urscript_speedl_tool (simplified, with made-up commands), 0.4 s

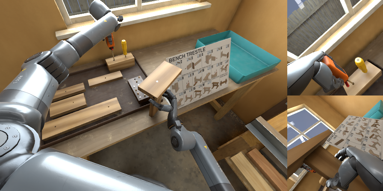R 63 494 366, -78 -2 62, 62 -1 78, 63, tips 17 8 124, 27 87 125, 6 88 125, -16 88 121. L -207 431 737, -1 100 2, 31 2 -95, 35, tips 23 -19 123, 26 -71 125, 6 -69 125, -14 -63 121. Base. Camera 1499, 0 80 60, 100 0 0

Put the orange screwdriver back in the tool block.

right: speedl(in_tool([0.000, 0.000, 0.000, 0.00, 0.00, 0.00]), a=5)
right: rq_move(126)
right: set_thumb([0.000, 0.000, 0.000])
right: set_index([0.000, 0.000, 0.000])
right: set_middle([0.000, 0.000, 0.000])
right: set_ring([0.000, 0.000, 0.000])
left: speedl(in_tool([0.000, 0.002, 0.069, 0.00, 0.00, 0.00]), a=5)
left: rq_move(201)
left: set_thumb([0.000, 0.000, 0.000])
left: set_index([0.000, 0.000, 0.000])
left: set_middle([0.000, 0.000, 0.000])
left: set_ring([0.000, 0.000, 0.000])
set_base([0.000, 0.000, 0.000])
